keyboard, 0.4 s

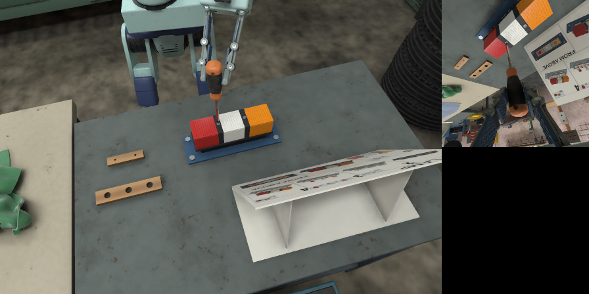R -26 453 444, -18 71 -69, 97 0 -25, 32. Camera 720, -3 86 50, 100 4 0

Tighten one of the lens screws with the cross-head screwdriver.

> d1 s1 e6 x32
